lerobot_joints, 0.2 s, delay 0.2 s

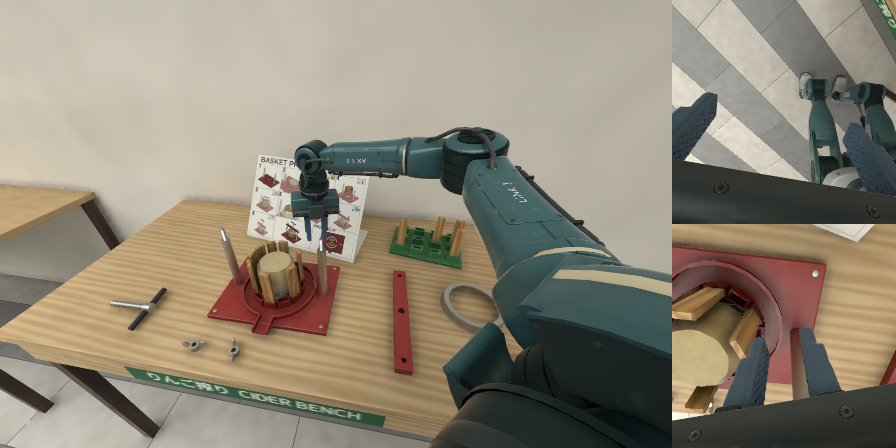R joints 101 45 -109 76 -80 81 55, 551 -305 171, 1 0 -100, -42 -91 0, 28. L joints 127 67 -93 107 -65 115 37, 363 327 391, -1 -1 -100, -15 -99 1, 110. Torso joints 405. Base. Head -35 34. Camera 102 -51 552, 68 -48 -56, -58 -82 0
{"right_j1.pos": 101.3, "right_j2.pos": 44.8, "right_j3.pos": -108.7, "right_j4.pos": 76.3, "right_j5.pos": -79.8, "right_j6.pos": 81.1, "right_j7.pos": 54.6, "right_grip.pos": 25, "left_j1.pos": 127.4, "left_j2.pos": 66.7, "left_j3.pos": -93.2, "left_j4.pos": 106.7, "left_j5.pos": -64.6, "left_j6.pos": 114.9, "left_j7.pos": 37.0, "left_grip.pos": 100, "t1.pos": 405.1, "forward.pos": 0.0, "left.pos": 0.0, "turn_left.pos": 0.0, "pan.pos": -35.1, "tilt.pos": 34.0}

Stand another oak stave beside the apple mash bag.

{"right_j1.pos": 102.6, "right_j2.pos": 59.2, "right_j3.pos": -108.2, "right_j4.pos": 81.7, "right_j5.pos": -82.3, "right_j6.pos": 83.4, "right_j7.pos": 30.6, "right_grip.pos": 25, "left_j1.pos": 127.4, "left_j2.pos": 66.7, "left_j3.pos": -93.2, "left_j4.pos": 106.7, "left_j5.pos": -64.6, "left_j6.pos": 115.0, "left_j7.pos": 37.0, "left_grip.pos": 100, "t1.pos": 405.1, "forward.pos": 0.0, "left.pos": 0.1, "turn_left.pos": 0.0, "pan.pos": -35.1, "tilt.pos": 34.0}
